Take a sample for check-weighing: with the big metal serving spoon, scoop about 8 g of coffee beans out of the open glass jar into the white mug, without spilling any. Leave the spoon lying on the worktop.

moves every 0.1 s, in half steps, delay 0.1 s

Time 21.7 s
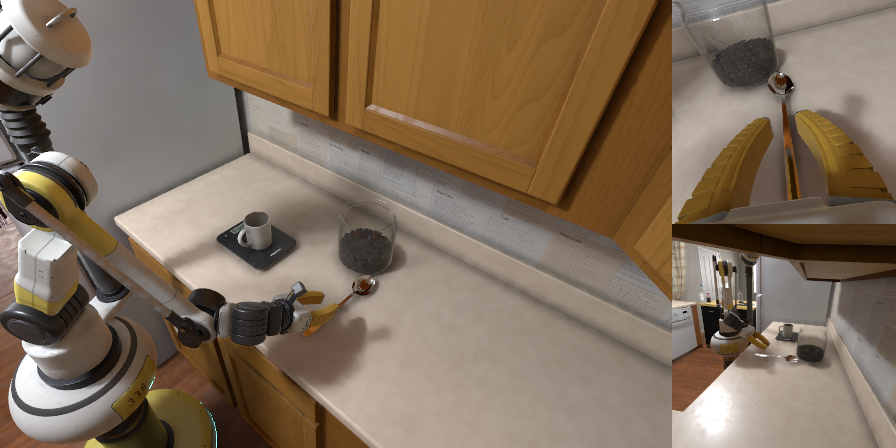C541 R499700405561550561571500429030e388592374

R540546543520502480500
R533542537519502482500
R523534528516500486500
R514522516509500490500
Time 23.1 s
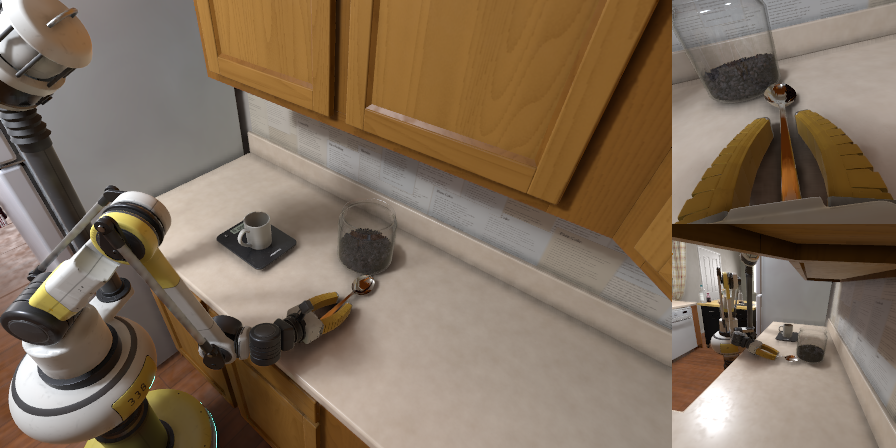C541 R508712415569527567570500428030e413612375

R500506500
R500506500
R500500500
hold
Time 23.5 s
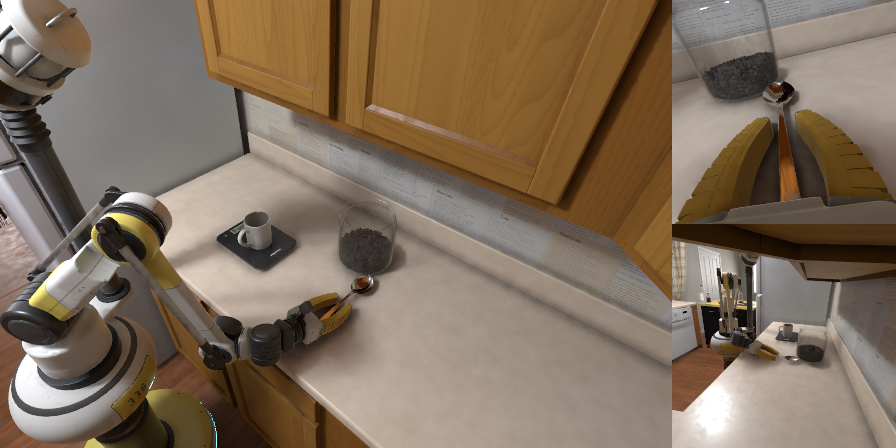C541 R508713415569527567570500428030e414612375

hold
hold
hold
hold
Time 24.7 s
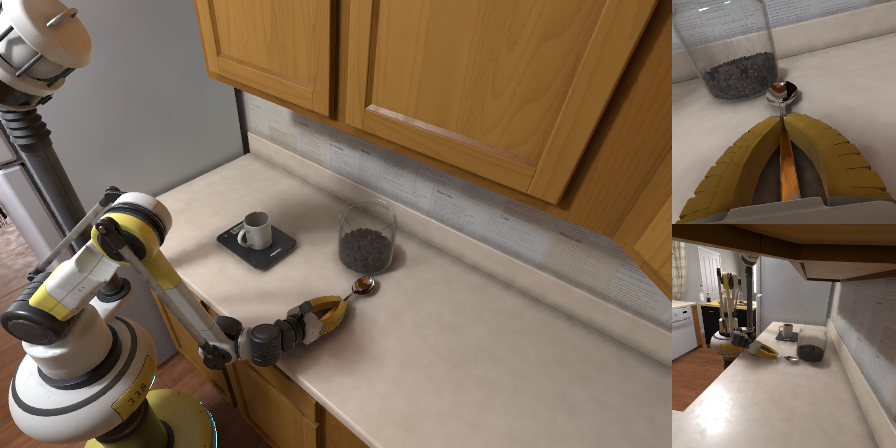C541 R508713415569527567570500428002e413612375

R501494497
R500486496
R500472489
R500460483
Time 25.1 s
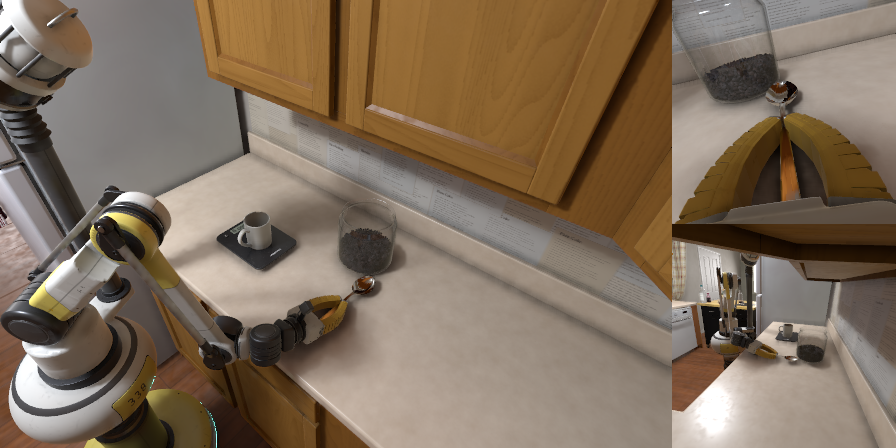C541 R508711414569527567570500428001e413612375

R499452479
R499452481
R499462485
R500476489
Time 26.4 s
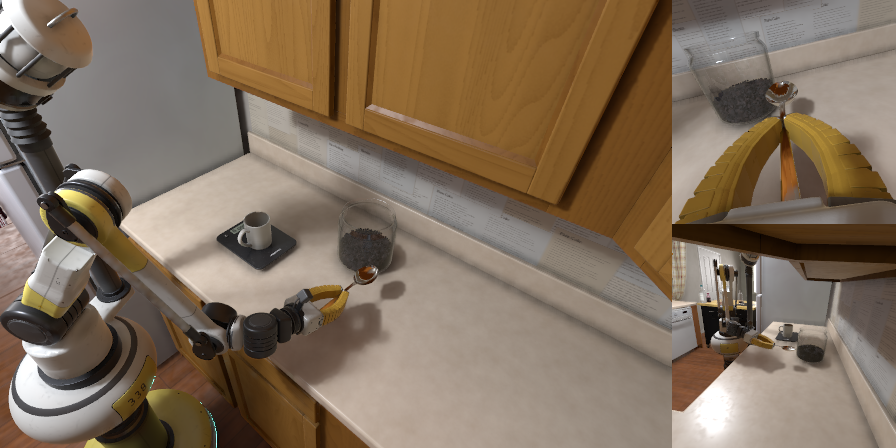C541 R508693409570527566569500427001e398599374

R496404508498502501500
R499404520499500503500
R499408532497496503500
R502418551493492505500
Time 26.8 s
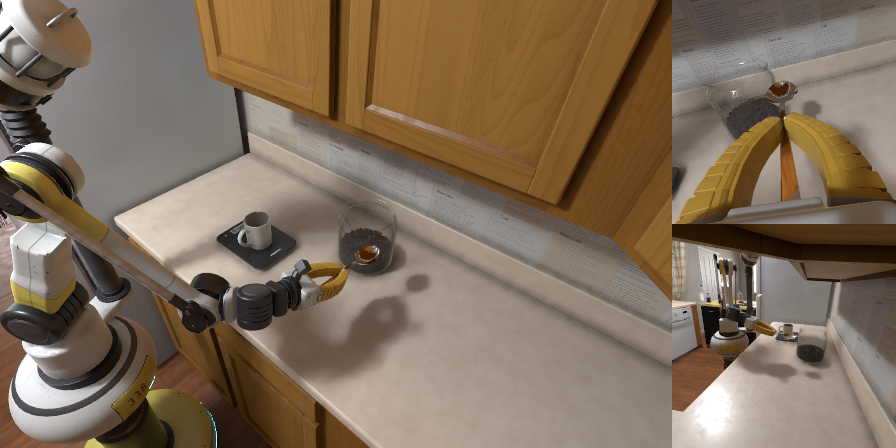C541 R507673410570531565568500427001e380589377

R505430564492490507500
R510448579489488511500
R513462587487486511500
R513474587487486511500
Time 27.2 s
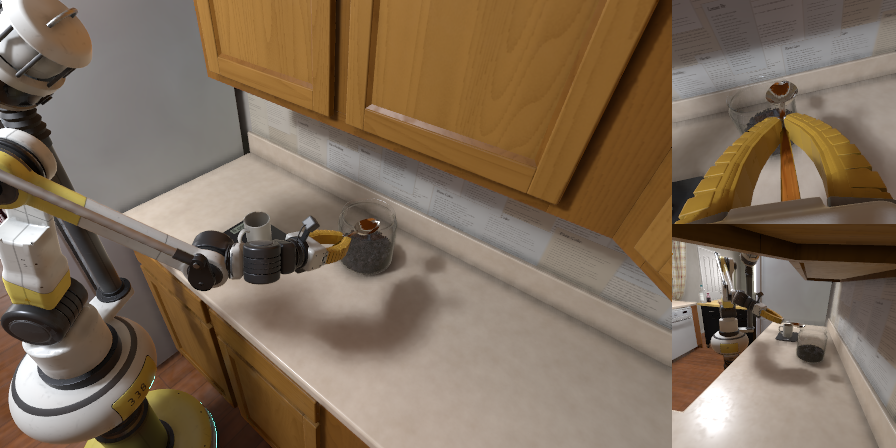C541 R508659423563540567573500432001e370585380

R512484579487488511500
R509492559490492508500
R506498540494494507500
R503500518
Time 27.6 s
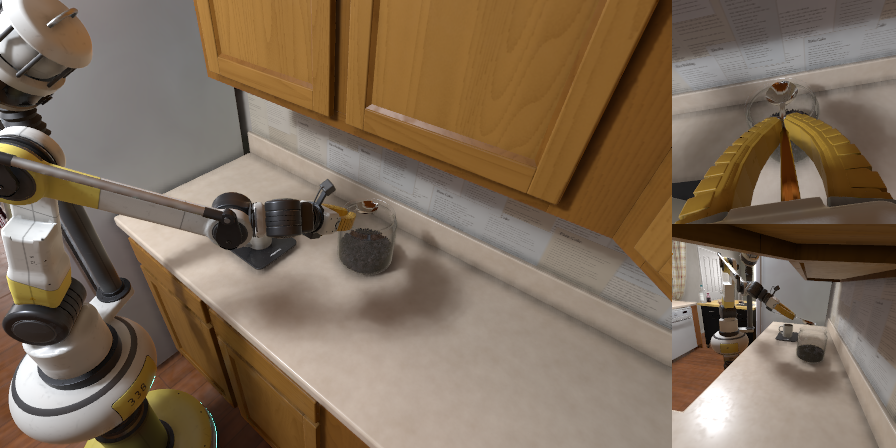C541 R511655440553552567578500438001e373586384

R501500504500500500500
hold
hold
R507506508497500503500
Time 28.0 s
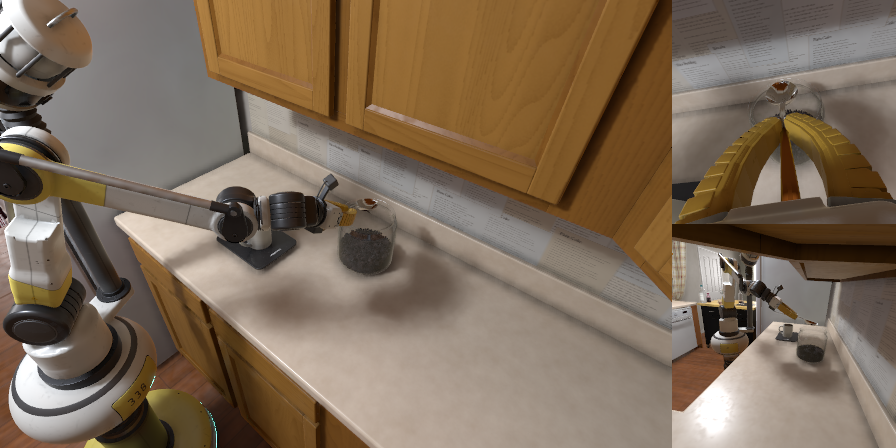C541 R511655442552553567579500439001e374587384

R513514519491498505500
R522528530483498511500
R526538535478498517500
R527546537474500521500
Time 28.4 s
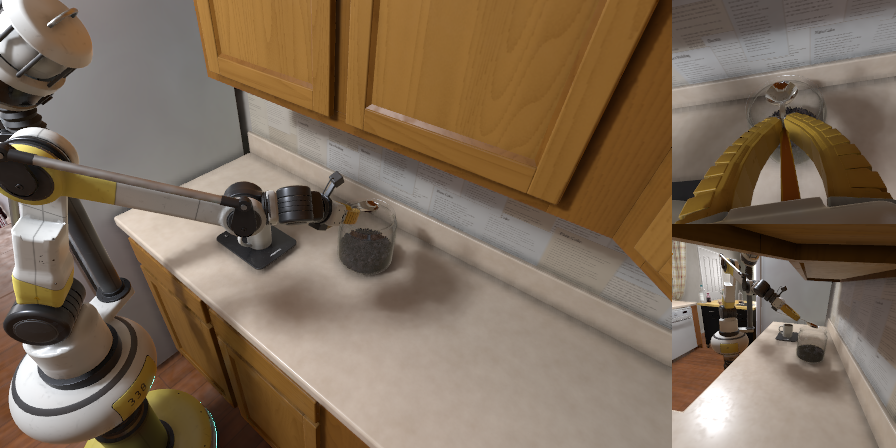C541 R514658445549559564580499440001e378588386

R526554535470500522500
R523554532470500522500
R521548526470500522500
R516542520470500522500
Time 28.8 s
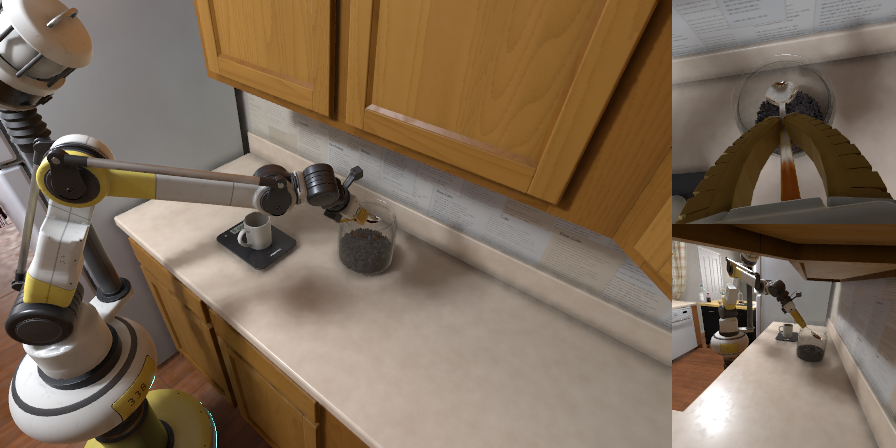C541 R519669453537578550580500440001e390595393

R510538515472500521500
R509534512477500517500
R508530510482500515500
R509528512487500511500
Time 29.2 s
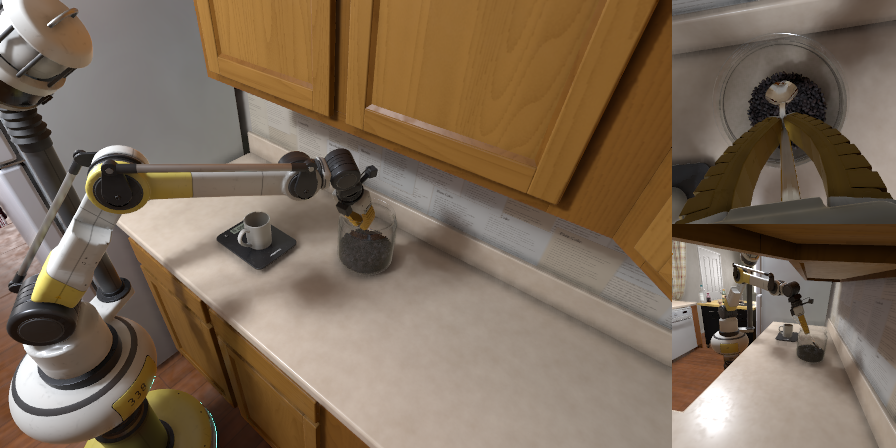C541 R522677456524591532580500440001e402604400

R509528512490500508500
R509526512
R511522513501500497500
R511514513508500493500
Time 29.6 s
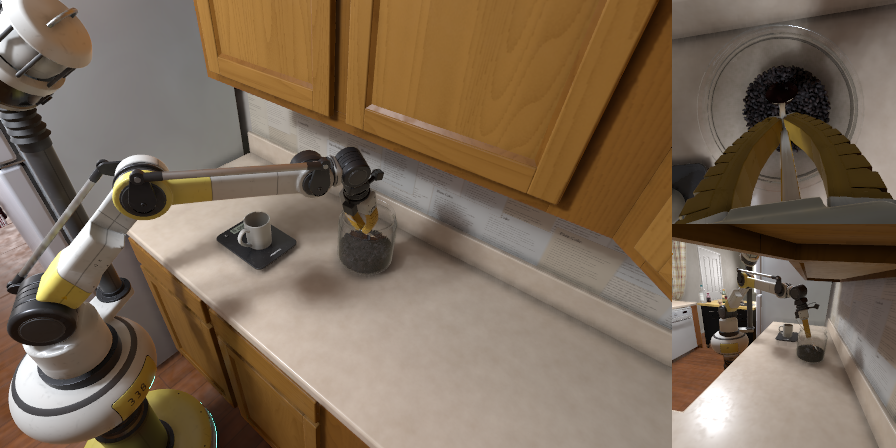C541 R524683459519595526580501440001e408611404

R506502511512500491500
R501488504514500491500
R499480496517500487500
R495472491517500487500
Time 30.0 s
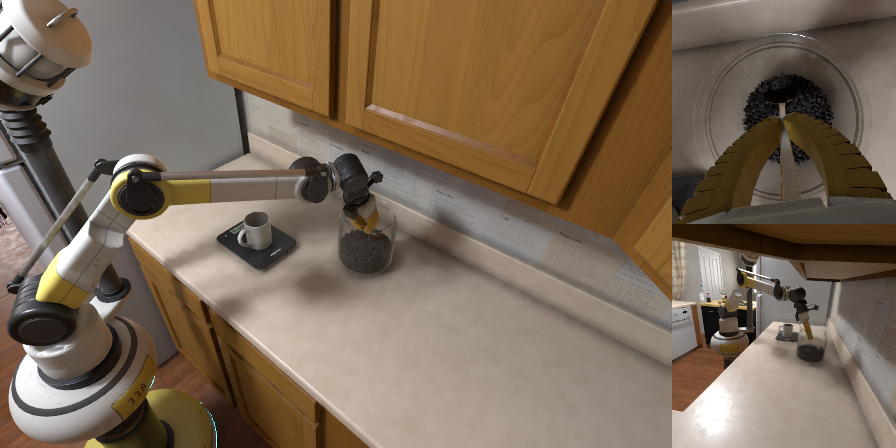C541 R525684461524592532580500440001e406609403

R491470488517500487500
R489468487520500484500
R487466483523500483500
R485464482525500482500
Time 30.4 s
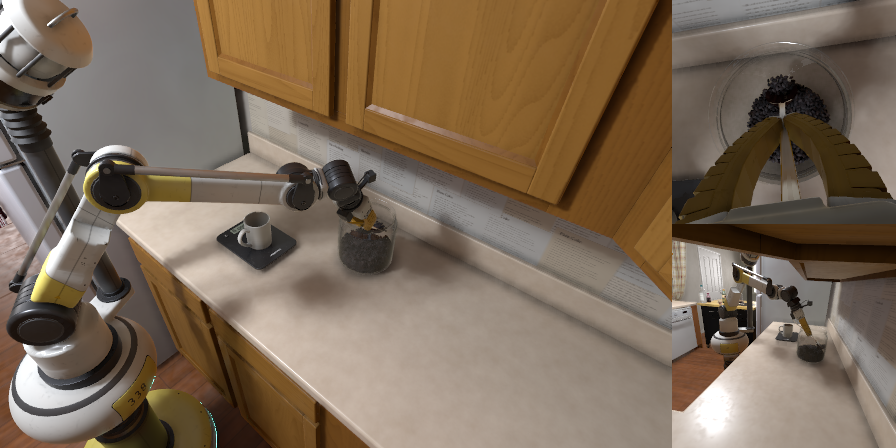C541 R524678459533584544580500440001e399601398

R484466480526500479500
R479464472526500479500
R475464469525500482500
R477470468523500483500
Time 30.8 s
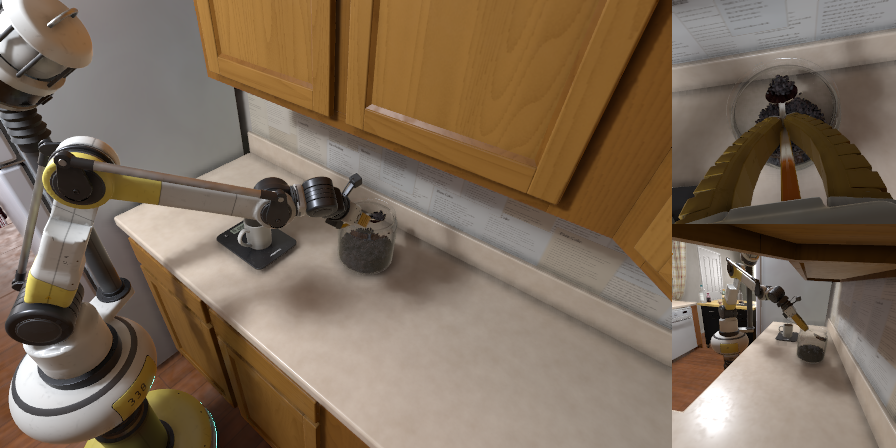C541 R520670454544568558580499440001e389594391

R478474470523500483500
R479480474526498479500
R484490480528498479500
R490498485528500479500
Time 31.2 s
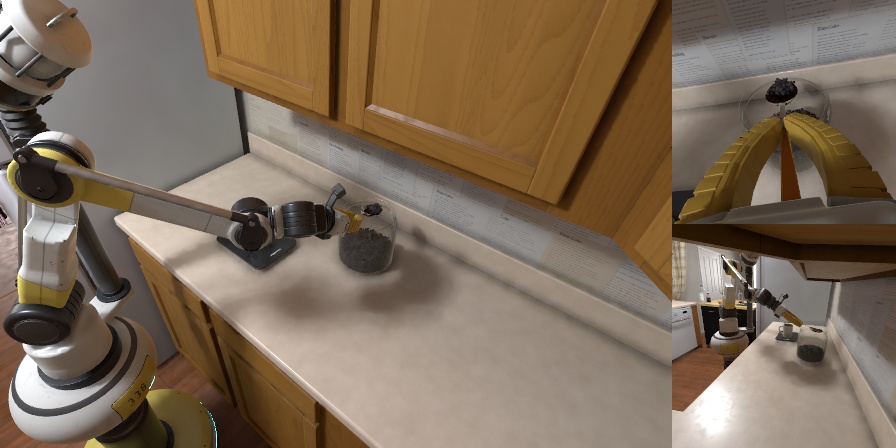C541 R515665448552550569580499440001e382590387

R491504488525500482500
R495504491519500487500
R499504496512500491500
hold
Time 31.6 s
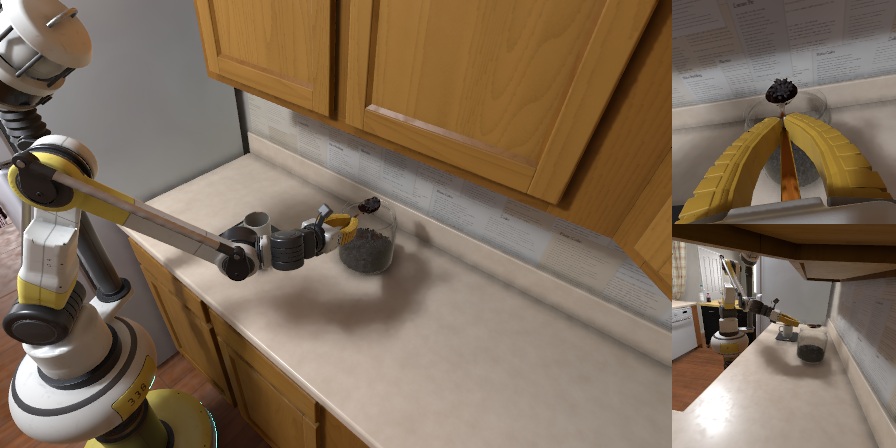C541 R513665445558529576580499440001e385591385

R498500501
hold
hold
R500500500
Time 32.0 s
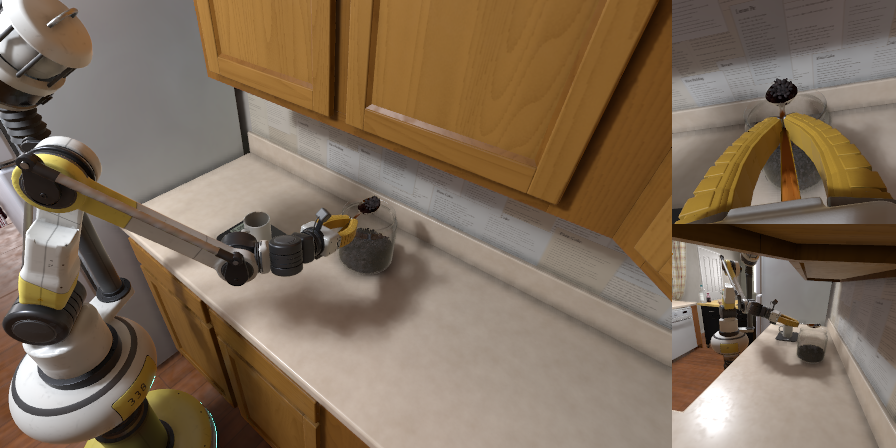C541 R513665445558527577580499440001e385591385

hold
hold
R489498500500496500500
R475496501500492500500
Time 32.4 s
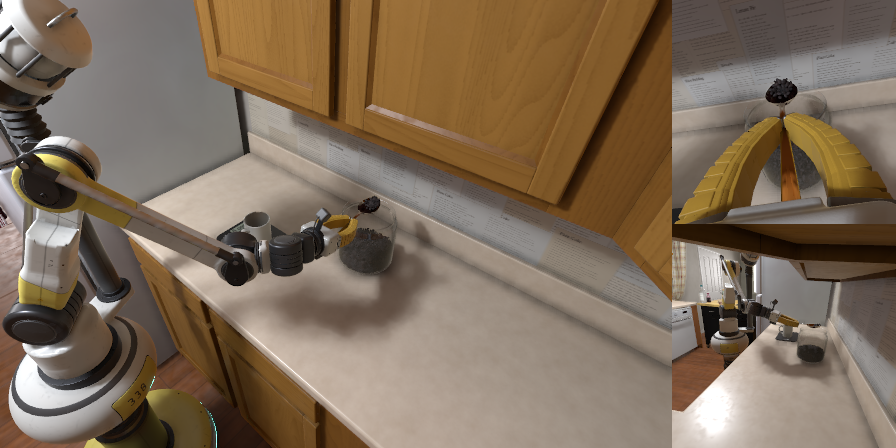C541 R513665445558527577580499440001e385591385

R454494502498486501500
R437494502496482501500
R423498501494478502500
R415502500495474504500
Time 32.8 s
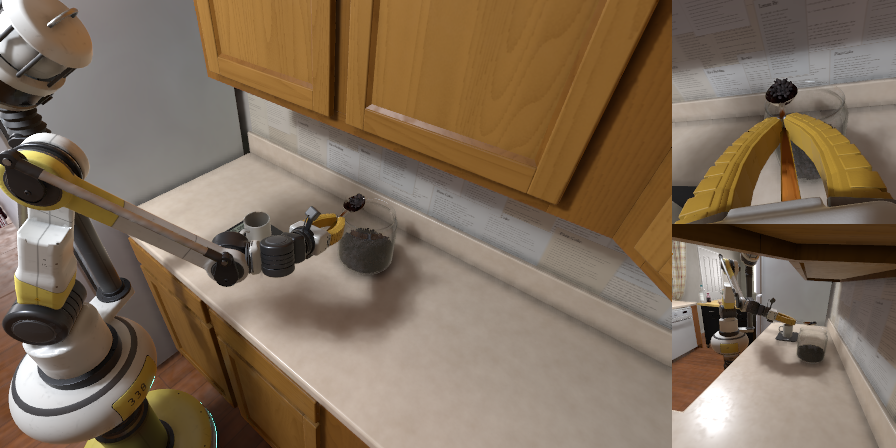C541 R502664445550529582586499448001e381589384

R413506501495472504500
R413510501494472502500
R413516501494472502500
R415518500494472502500
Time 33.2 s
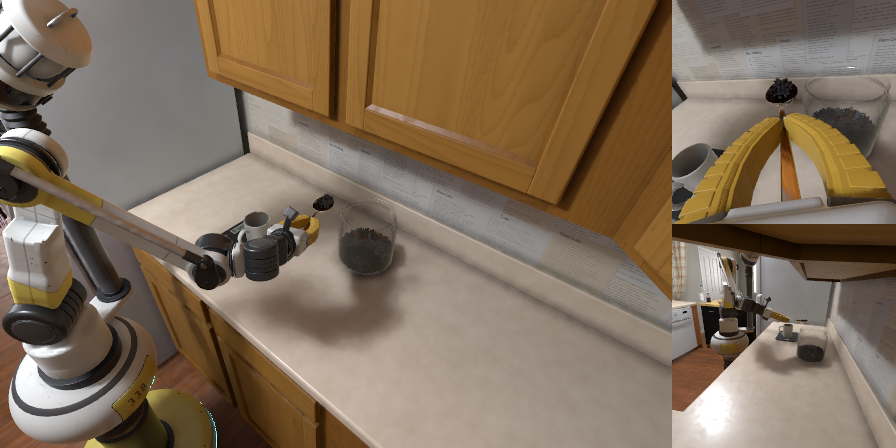C541 R484666445533533588594498465001e374587382

R412520499493470503500
R412522499493470503500
R415522500494472502500
R415520500494472500500
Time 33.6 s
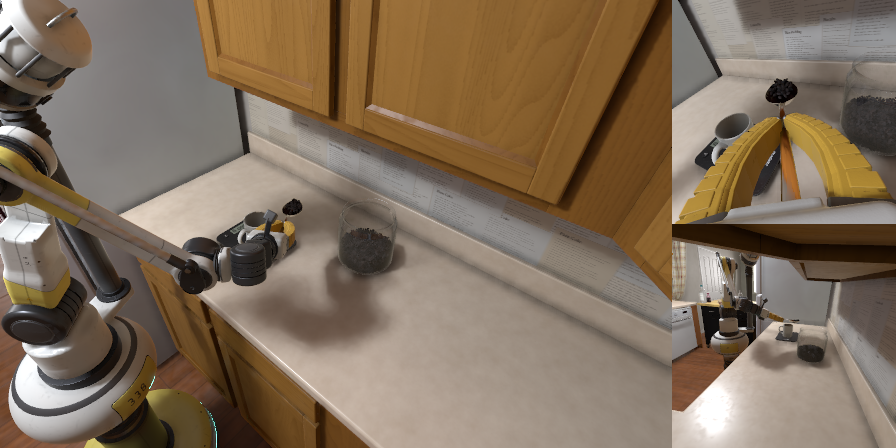C541 R466670445515538591599499485001e370585382

R416518499492472501500
R423514501488474502500
R441510503485480501500
R459508505483486500500
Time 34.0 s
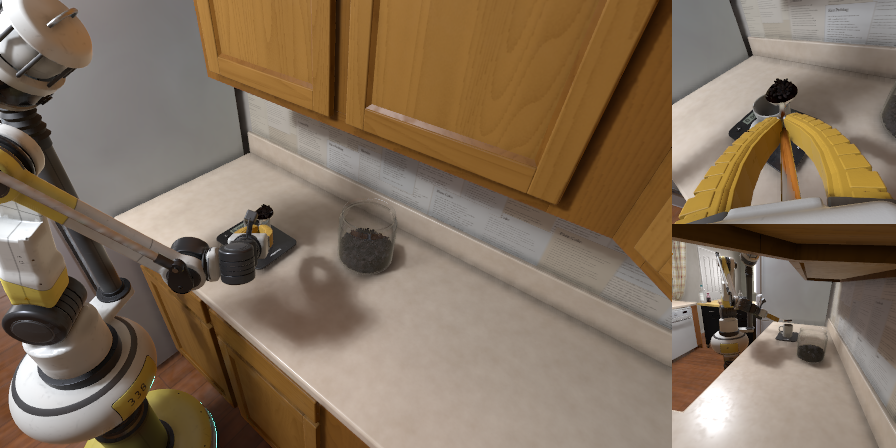C541 R449673445498544590600499503001e365584382

R479504506485492499500
R493502505489496500500
R499500503494500500500
hold
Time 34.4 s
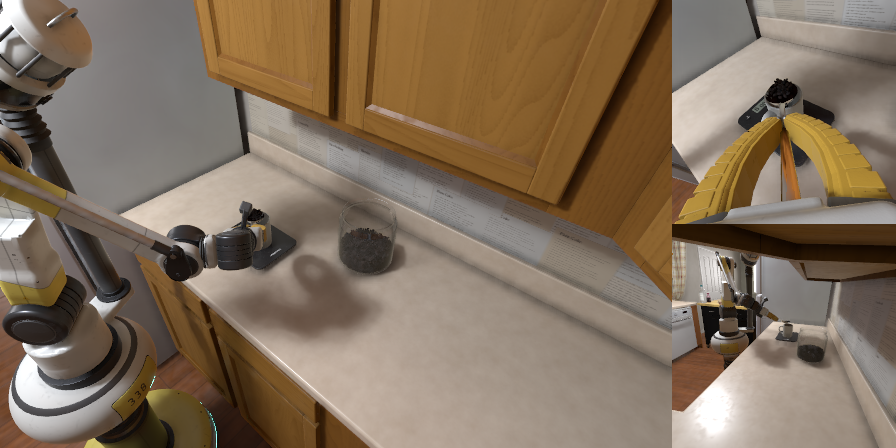C541 R445674446493553584600499508001e360583382

hold
hold
hold
hold
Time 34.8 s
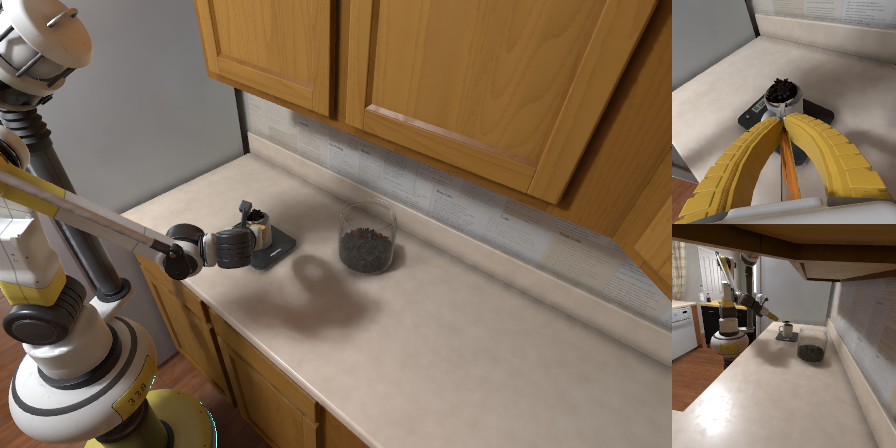C541 R445674447494553584600499508001e359583382

hold
hold
hold
R501498502496500500500
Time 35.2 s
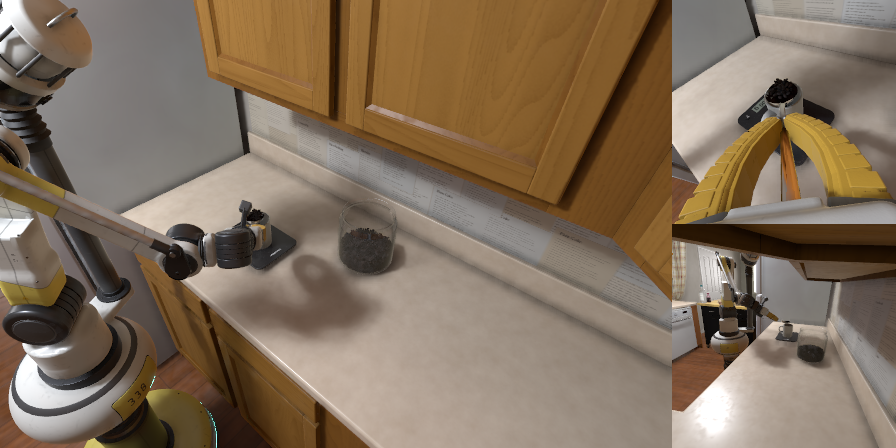C541 R445674447494553584600499508001e359583382

R500496506489500500500
R499494513478500500500
R500492517472502500500
R500486522468504501500
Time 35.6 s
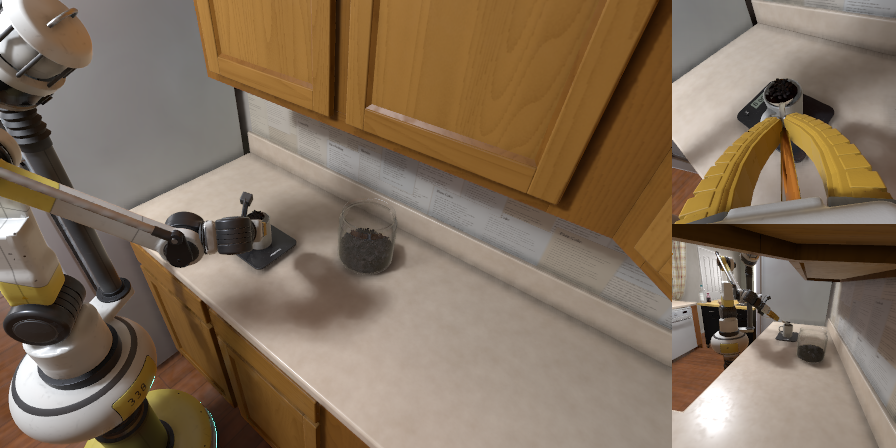C541 R445674448494563578600500508001e356583382

R498482524467506504500
R496478525465510509500
R496478525466512511500
R496476525466512511500
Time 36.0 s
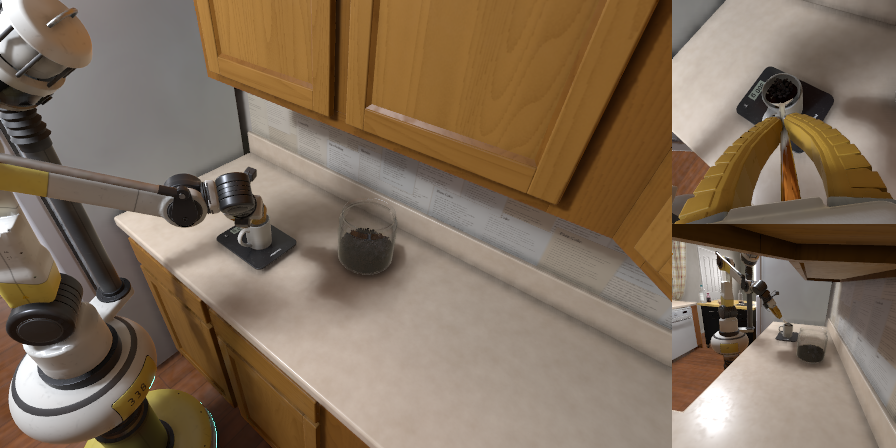C541 R445670453494580559600506502001e350582382

R496476525467512510500
R498478524468516512500
R498482524471518513500
R500484522475522514500
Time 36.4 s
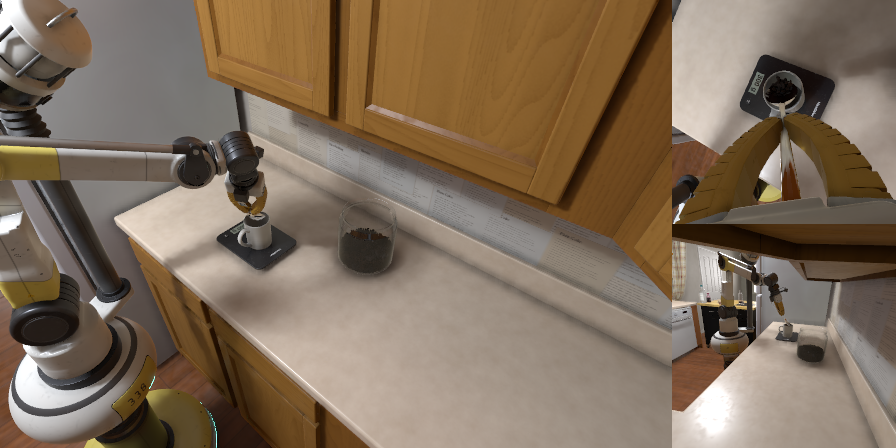C541 R444665458492592538598513489001e352582384

R498488518478526515500
R497490516480528514500
R496490518481530513500
R496490518481530513500
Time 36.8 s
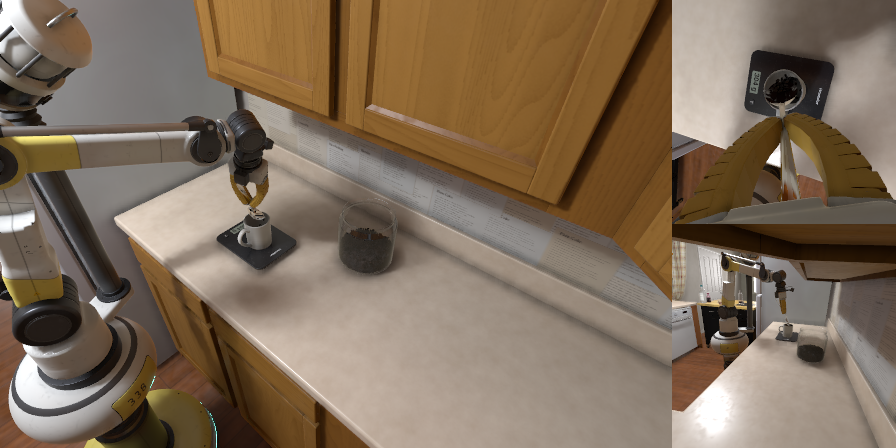C541 R444663462488596524593520468001e358583388

R498492518482530515500
R498492518482528515500
R499492515483526513500
R497494510488518509500
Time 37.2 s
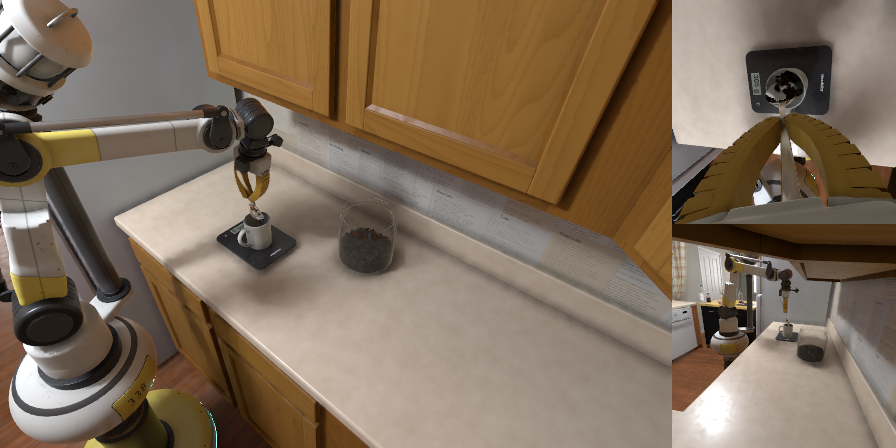C541 R443661466482597514581523446001e363585393

R498496507493512505500
hold
hold
hold
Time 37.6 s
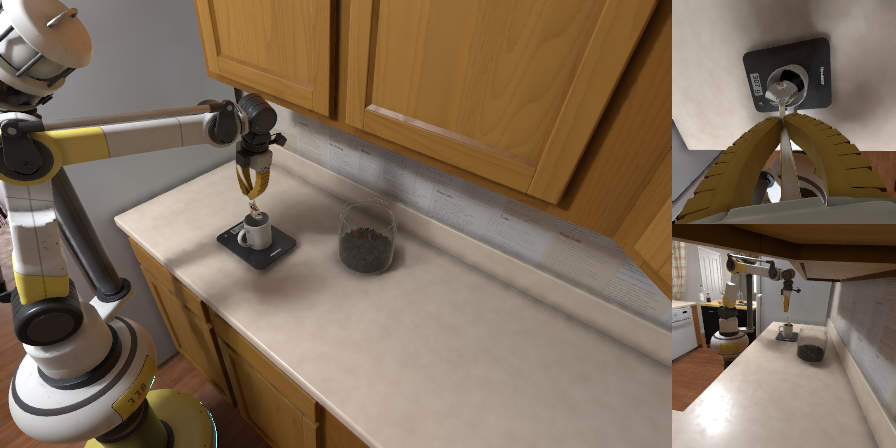C541 R443660468480597511576522439001e366586396

hold
hold
hold
R501492497
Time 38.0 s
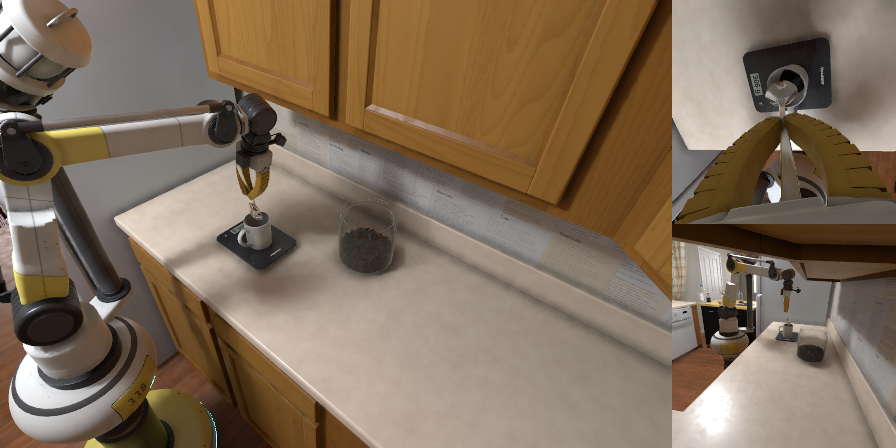C541 R443660467480597511576522439001e366586396

R503482497
R511472485507502497500
R526466473514502493500
R549466458525502486500
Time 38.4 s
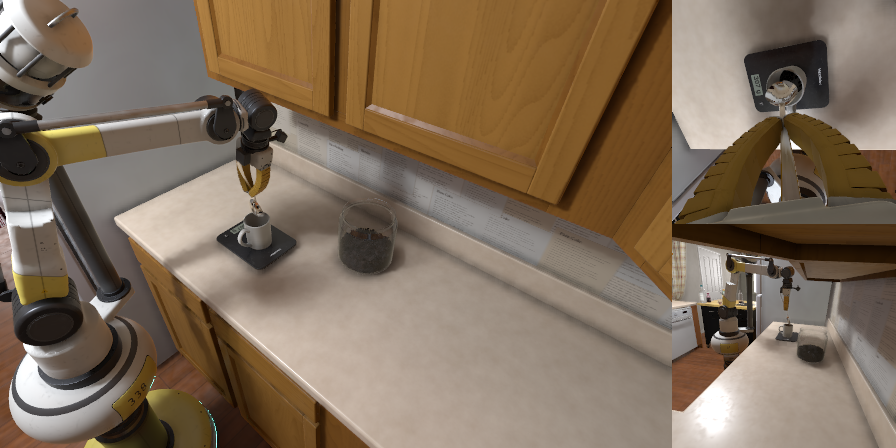C541 R445656465482597515576523439001e365585394

R568470453532504482500
R585476453534504477500
R595482458534506472500
R605490467535506468500
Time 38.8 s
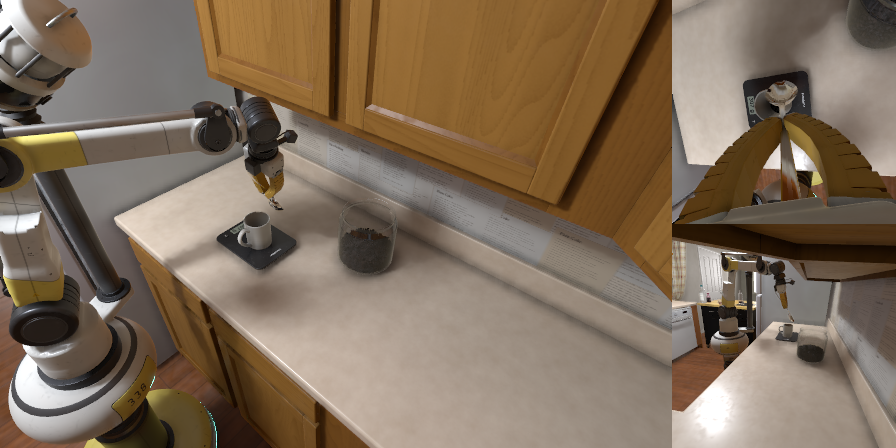C541 R460650456495593536578526443001e361584388

R609494472532508465500
R609498477528508462500
R610504480528510462500
R611512478526510460500
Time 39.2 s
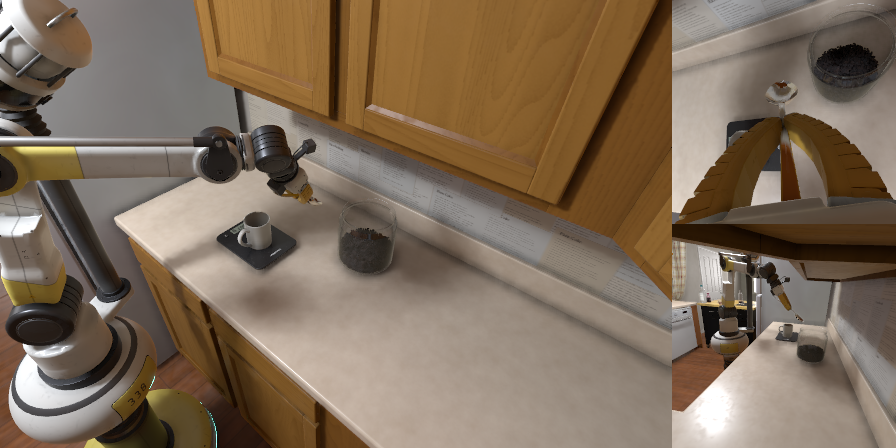C541 R482649450519580556581519444001e363584385

R608516475523508459500
R595520473519508461500
R584522473516508464500
R561518479511506472500
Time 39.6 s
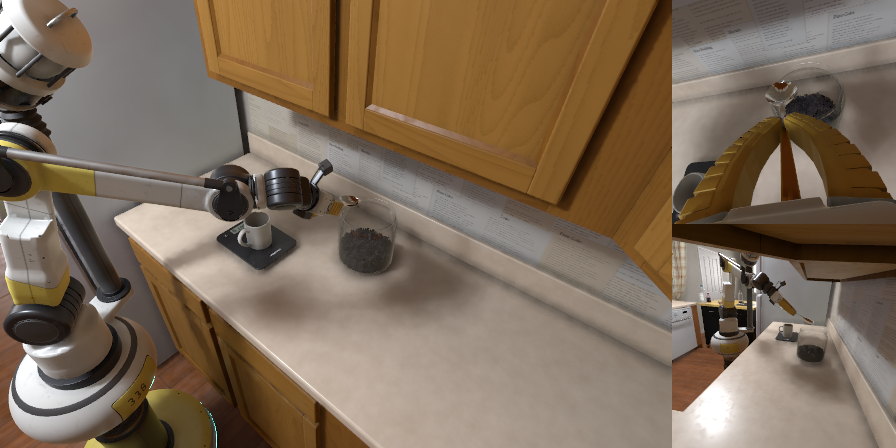C541 R504652445543562566581506442001e369585385

R538514488506504483500
R518506496
R506502498501502497500
hold
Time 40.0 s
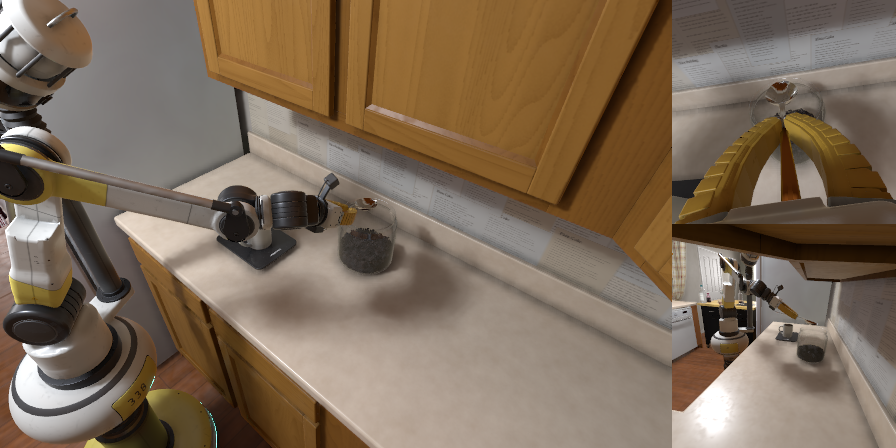C541 R511655442551554567580500440001e374587384

R498500501
R501502502
R507508508496500501500
R513514517491500505500
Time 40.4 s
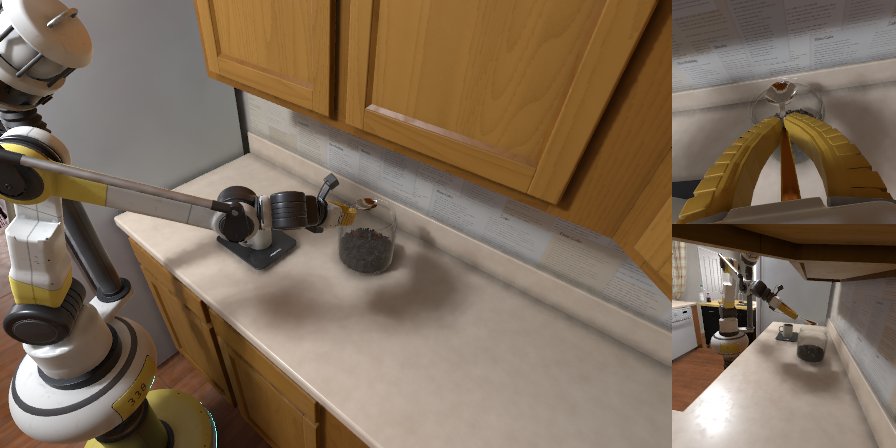C541 R511655442551554567580500440001e374587384

R521526528485500510500
R525536533480500516500
R529544536475500520500
R528550534472500521500
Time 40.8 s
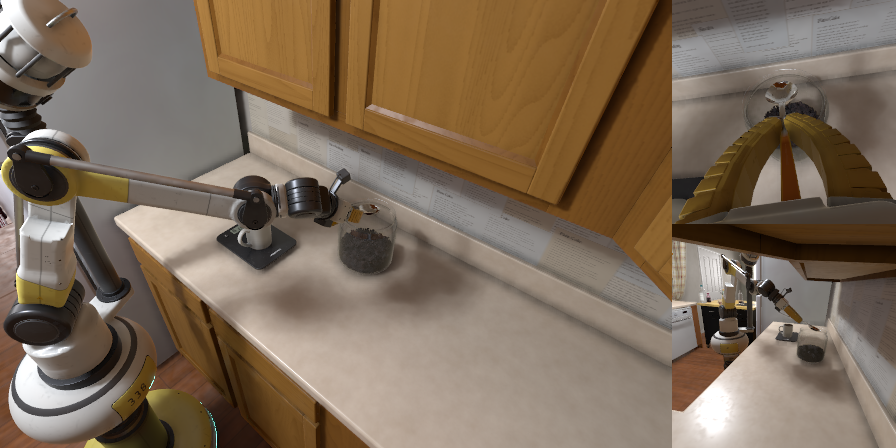C541 R516661448545566560580500440001e381589387

R523552532470500522500
R521550526470502522500
R517544522472500521500
R513538519473500519500
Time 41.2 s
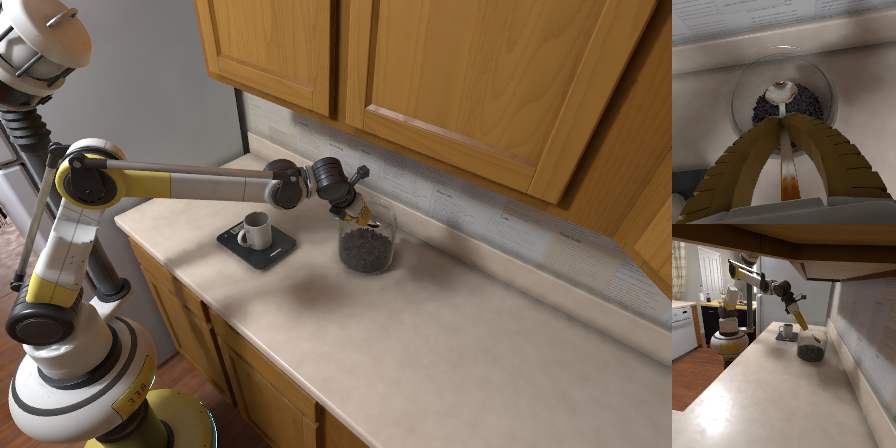C541 R521672455533584543580500440001e393597394

R509534514477500517500
R509530512481500513500
R508528510488500509500
R509526512
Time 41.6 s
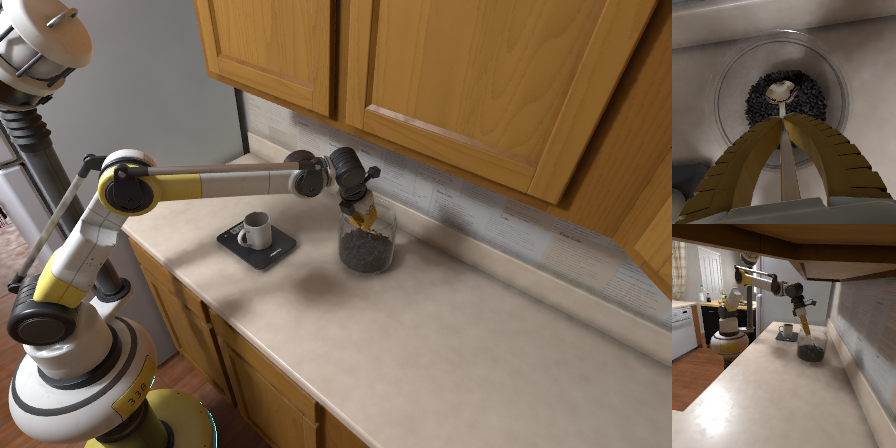C541 R523679457522593529580500440001e404606401

R509518512503500497500
R511510511508500493500
R507498506512500491500
R501488504515500490500
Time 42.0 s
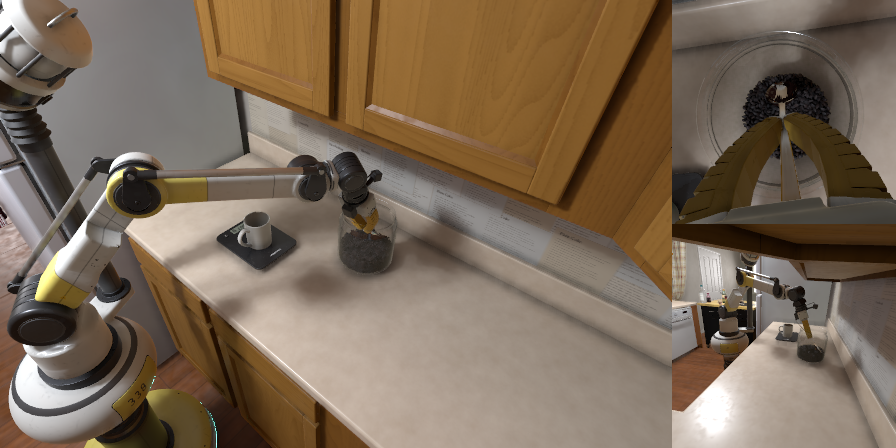C541 R525683460524592532580499440001e406608402

R496478495517500487500
R492472490519500487500
R489468487522500483500
R487466483523500483500
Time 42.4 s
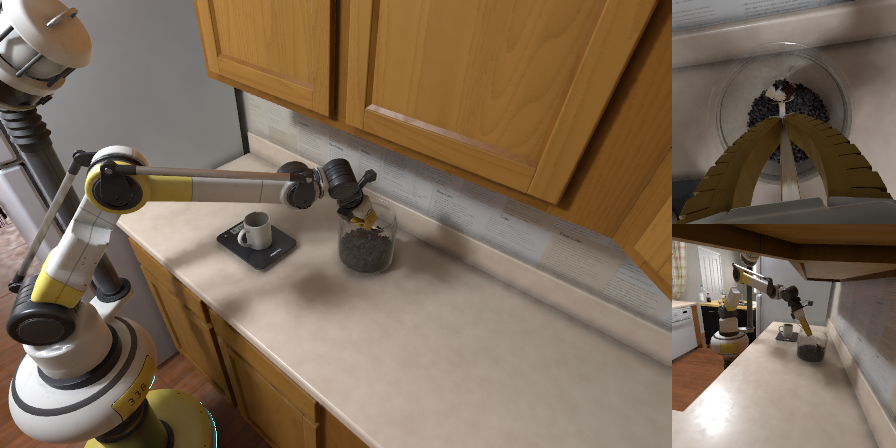C541 R524678459533584543580500440001e401603399

R484466480525500480500
R483466478526500479500
R479466472525500482500
R475466469523500483500
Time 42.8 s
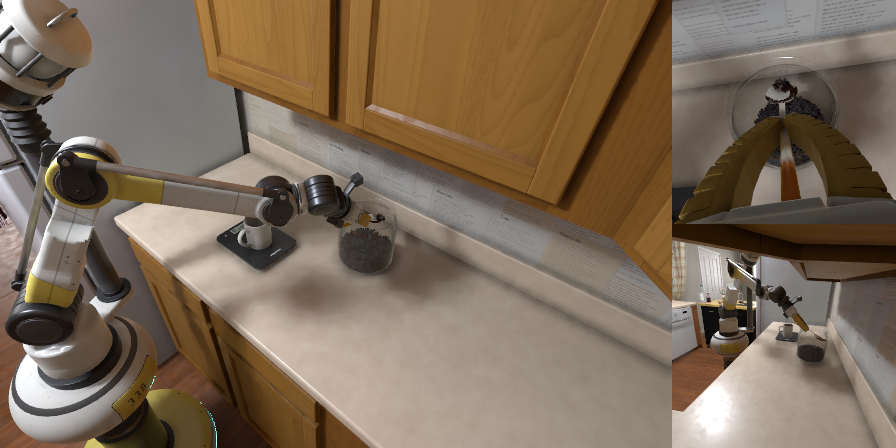C541 R521671455544569557580499440001e391595393

R475470469523498483500
R479476472523498483500
R483484477525500482500
R487492481526500479500
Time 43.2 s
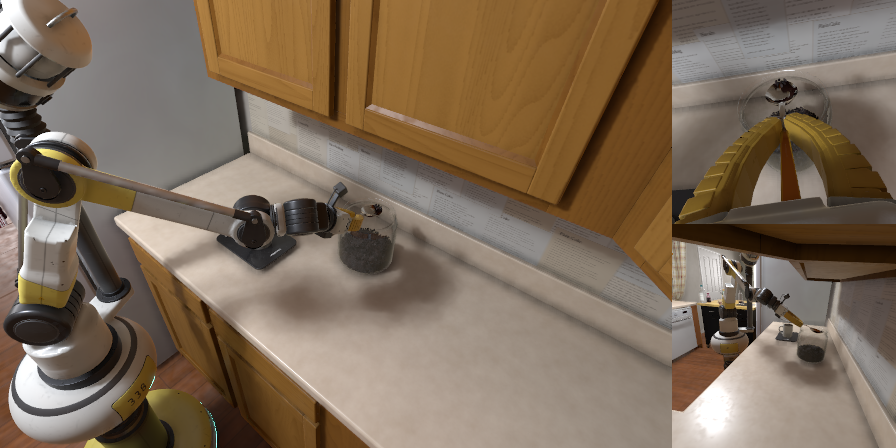C541 R516665448552552568580499440001e383590387

R490498485526500479500
R493502488525500482500
R495504493519500487500
R497504497512498491500
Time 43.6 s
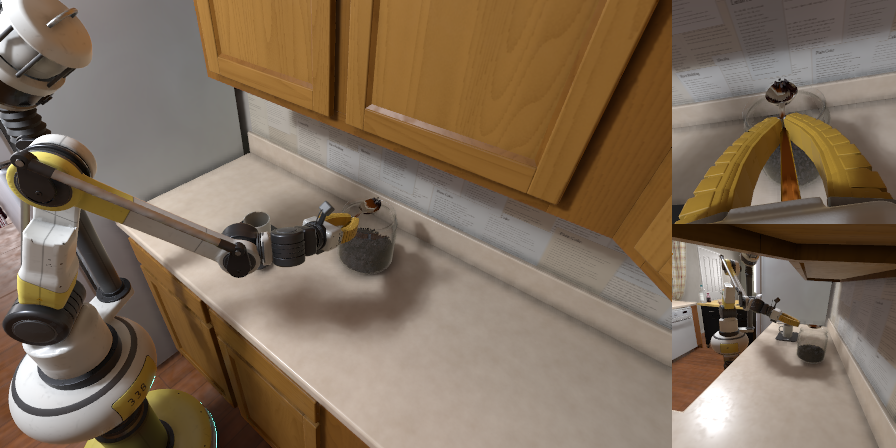C541 R514665445558531575579499439001e384590385

R497502499
R499502498501500497500
R500500500
hold
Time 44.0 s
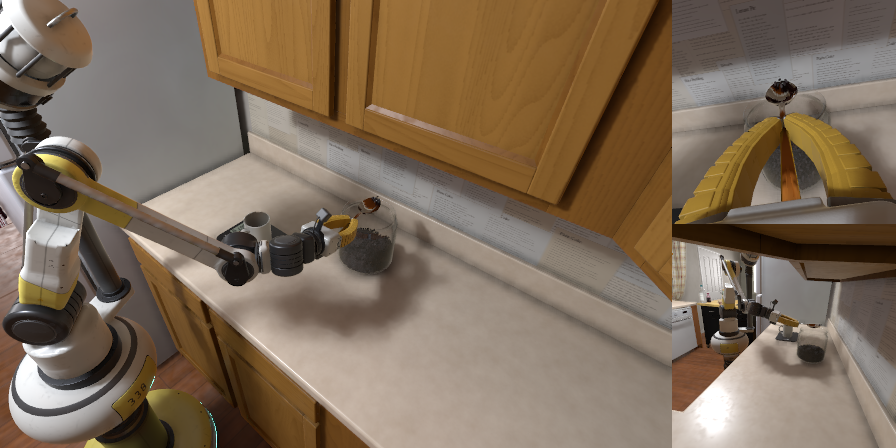C541 R513665445559527576580498440001e386591385

hold
hold
hold
hold
